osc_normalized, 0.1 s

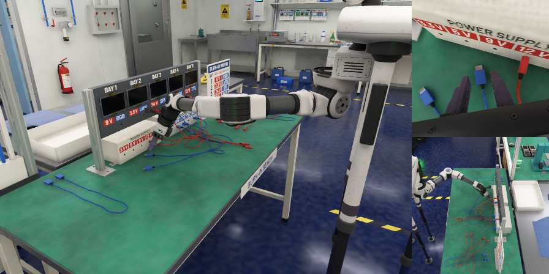R 907 156 52, 46 21 -86, 43 -90 1, 34. Base. Camera 165 1074 587, 42 -82 -39, -89 -46 -1

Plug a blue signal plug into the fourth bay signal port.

[0.000, 0.000, 0.000, 0.000, 0.000, 0.000, 0.39, 0.000, 0.000, 0.000]
